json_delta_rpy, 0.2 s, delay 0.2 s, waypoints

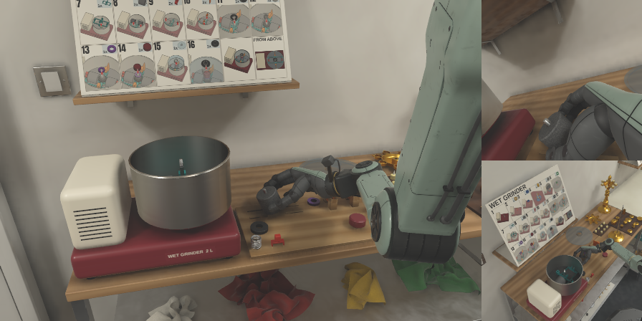R 462 -375 51, 67 52 -53, 62 -79 0, 51, tips 19 20 149, 30 90 150, 8 90 150, -13 50 70. Base. Camera 115 381 562, 45 -78 -43, -87 -49 -3

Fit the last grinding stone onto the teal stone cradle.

{"arm": {"position": {"x": 0.0, "y": 0.0, "z": 30.0}, "rotation": {"roll": -0.2, "pitch": 0.2, "yaw": 0.0}, "grip": 0.32, "thumb": {"thumb_x": 2.4, "thumb_y": 32.1, "thumb_z": -7.1}, "index": {"index_x": -1.7, "index_y": -17.4, "index_z": -3.2}, "middle": {"middle_x": -0.6, "middle_y": -16.5, "middle_z": -5.2}, "ring": {"ring_x": 0.0, "ring_y": 1.6, "ring_z": -1.6}}, "base": {"forward": -0.2, "left": 0.0, "turn_left": 0.0}}
